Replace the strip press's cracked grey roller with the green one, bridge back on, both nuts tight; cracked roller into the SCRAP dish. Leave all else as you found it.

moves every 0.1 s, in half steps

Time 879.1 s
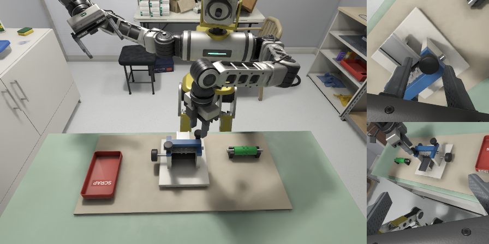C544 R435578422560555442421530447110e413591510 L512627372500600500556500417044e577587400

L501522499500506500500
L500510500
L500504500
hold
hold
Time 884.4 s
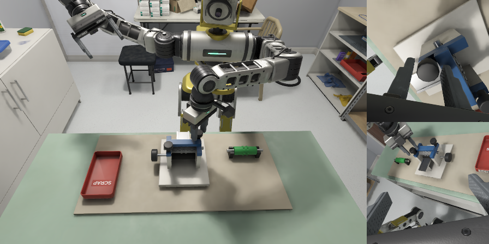C544 R435578422560555442421530447110e413591510 L512630372500600500426500433038e578581401

L500500500499614501500
L500502500500614500500
L500500500500614500500
L500500500500614500500
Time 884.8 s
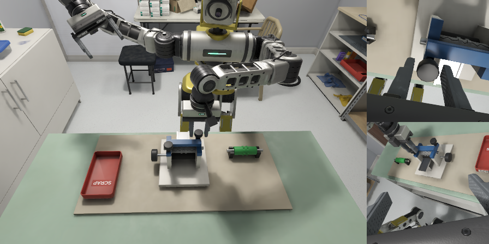C544 R435578422560555442421530447110e413591510 L512630372500600500401500510038e578583400

L500500500500614500500
L500500500500614500500
L500500500500614500500
L500500500500614500500
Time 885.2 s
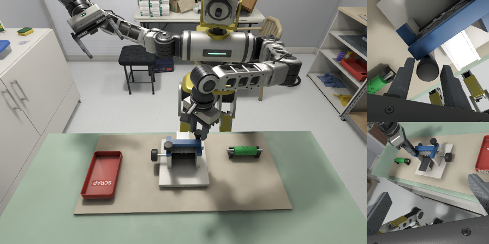C544 R435578422560555442421530447110e413591510 L512630372500600500441500581038e578585400

L500500500500614500500
L500500500500614500500
L500500500500614500500
L500500500500614500500
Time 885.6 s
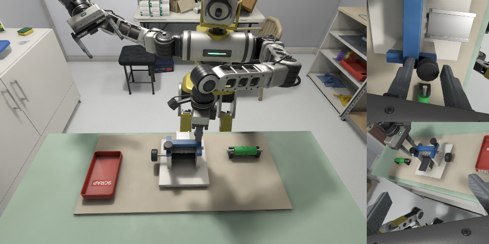C544 R435578422560555442421530447110e413591510 L512630372500600500520500598038e578586400

L500500500500614500500
L499500501500614500500
L500500500500614500500
L500500500500616500500
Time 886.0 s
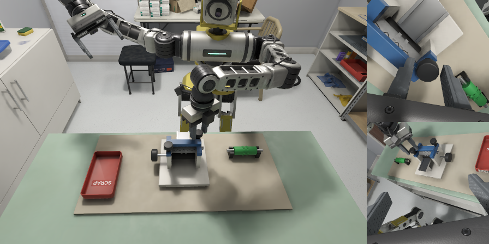C544 R435578422560555442421530447110e413591510 L512630372500600500586500551038e578587400

L500500500500614500500
L500500500500606500500
L500500500500568500500
L500500500500526500500
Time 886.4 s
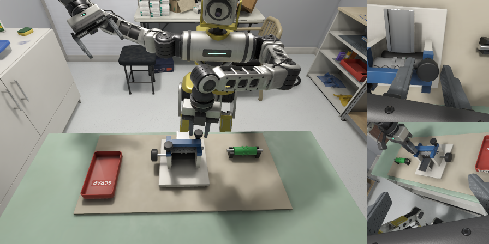C544 R435578422560555442421530447110e413591510 L512630372500600500599500486038e578588399

hold
hold
L500500500500500500462
hold
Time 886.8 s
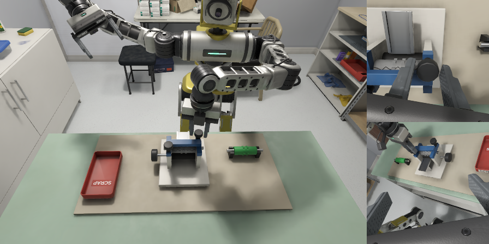C544 R435578422560555442421530447110e413591510 L512630372500600500598500481029e578588399

hold
hold
L500500500500492500500
L500500500500452500500
